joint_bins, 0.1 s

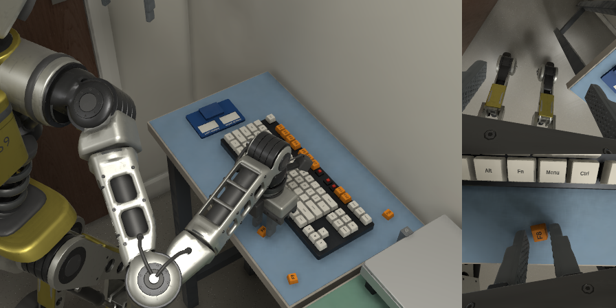R joints -57 41 65 129 -111 104 6, 152 -487 24, 0 -1 -100, -23 -97 1, 24. L joints 102 13 -82 92 102 -101 80, 404 -3 206, 0 0 -100, 0 -100 0, 110. Torso joints 389. Base. Camera -493 -780 1025, 58 33 -75, 50 -87 0

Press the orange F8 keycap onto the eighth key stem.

128 127 126 127 126 126 127 56 128 128 128 128 128 128 128 255 128 128 128 128
